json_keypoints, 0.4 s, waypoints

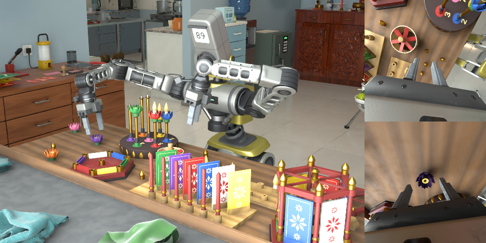R 492 -295 65, -4 20 -98, -97 -22 0, 70. L 392 169 176, 6 -21 -98, -97 -23 -1, 32. Base. Camera 1665 1308 680, -70 -66 -29, -68 73 -1
{"right": {"points": [497.0, -319.0, 182.6, 535.6, -284.8, 65.3, 447.6, -304.9, 65.1]}, "left": {"points": [384.9, 194.0, 293.6, 366.3, 163.2, 176.2, 417.2, 175.0, 176.6]}, "base": [0.0, 0.0, 0.000]}

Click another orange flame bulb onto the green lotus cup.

{"right": {"points": [497.0, -318.8, 182.6, 535.7, -284.8, 65.2, 447.7, -304.9, 65.1]}, "left": {"points": [380.1, 273.5, 243.5, 360.8, 243.4, 126.1, 411.7, 255.1, 126.3]}, "base": [0.0, 0.1, 0.000]}
